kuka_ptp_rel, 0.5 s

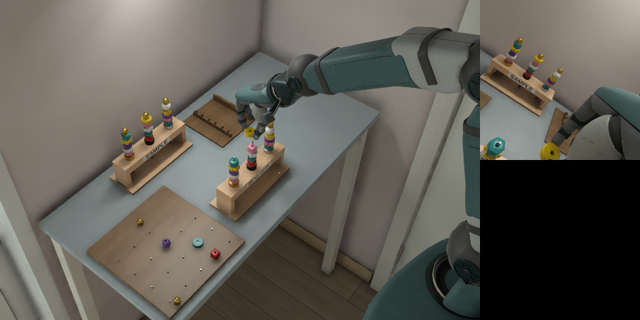R joints -6 9 118 15 5, 570 72 203, 1 6 -100, 100 3 1, 11, tips 15 27 124, 15 63 126, 7 43 73. Torso joints 581. Base. Camera -91 673 1090, 51 -44 -74, -64 -76 2

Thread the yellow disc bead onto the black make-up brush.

PTP_REL {A1 0.71, A2 0.44, A3 0.47, A4 -1.21, A5 -0.13}
GRIP(7.9)
